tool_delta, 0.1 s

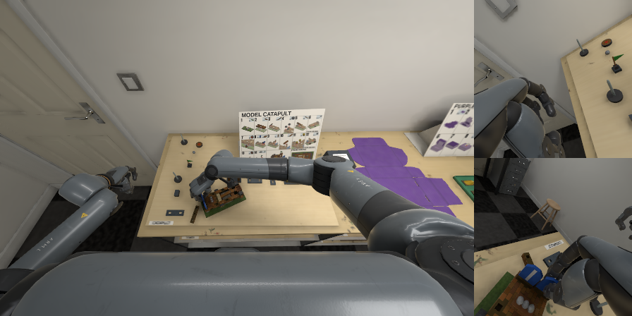R -153 679 251, -7 100 -6, -89 -9 -45, 0, tips 16 40 123, 24 56 125, 6 55 125, -14 42 56. L -421 591 272, 0 100 0, 27 0 -96, 10, tips 17 -28 108, 26 -65 109, 6 -44 75, -13 -40 66. Base. Head 0 56. Camera 774, 0 83 56, 100 0 0

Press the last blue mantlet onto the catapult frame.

R500500505t503518492i499490496m500492496r500500501 L500500500500500500501t500501500i500500500m500500499r500500500 B500500500
